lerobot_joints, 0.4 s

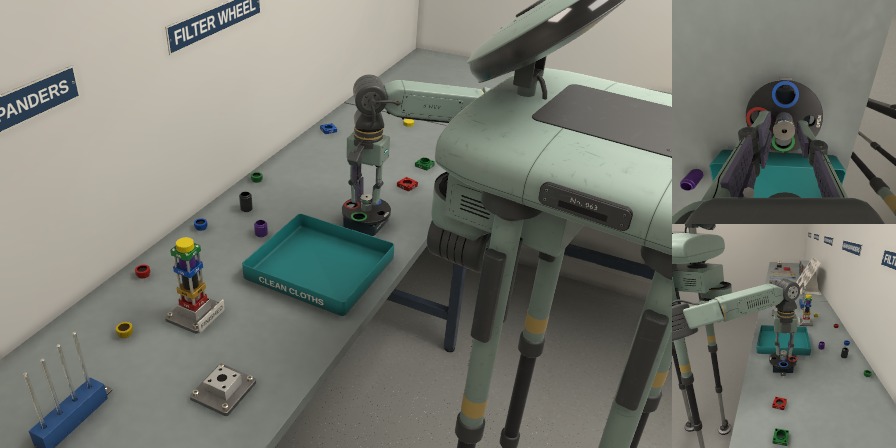R joints 90 102 -70 127 -69 98 -60, 549 -146 82, 0 0 -100, -98 -18 0, 33. Torso joints 611. Base. Camera -209 978 899, 50 -66 -55, -80 -60 0
{"j1.pos": 90.5, "j2.pos": 102.0, "j3.pos": -70.4, "j4.pos": 127.2, "j5.pos": -68.6, "j6.pos": 97.8, "j7.pos": -60.3, "grip.pos": 28, "t1.pos": 611.5, "forward.pos": 0.0, "left.pos": 0.0, "turn_left.pos": 0.0}

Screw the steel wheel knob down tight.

{"j1.pos": 90.4, "j2.pos": 101.4, "j3.pos": -70.2, "j4.pos": 127.2, "j5.pos": -68.9, "j6.pos": 98.3, "j7.pos": -108.1, "grip.pos": 28, "t1.pos": 611.9, "forward.pos": -0.1, "left.pos": 0.0, "turn_left.pos": 0.0}
